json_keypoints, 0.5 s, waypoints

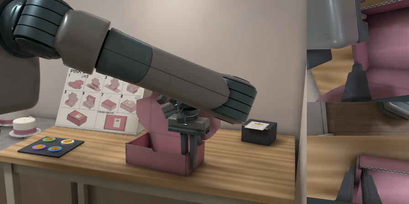R 597 -217 35, 9 2 -100, -24 97 0, 15. L 681 -189 88, 19 -42 -89, -22 86 -45, 0. Base. Camera -368 -933 529, 72 66 -23, 67 -74 0
{"right": {"points": [586.1, -219.3, 154.6, 600.7, -233.9, 35.1, 592.4, -200.3, 35.0]}, "left": {"points": [658.5, -138.5, 194.8, 679.2, -180.1, 83.7, 683.5, -197.4, 92.8]}, "base": [0.0, 0.0, 0.000]}

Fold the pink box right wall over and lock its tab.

{"right": {"points": [589.3, -220.7, 215.9, 606.1, -245.4, 96.4, 592.8, -191.4, 96.3]}, "left": {"points": [646.5, -119.3, 229.4, 665.8, -151.9, 115.1, 670.3, -169.9, 122.8]}}
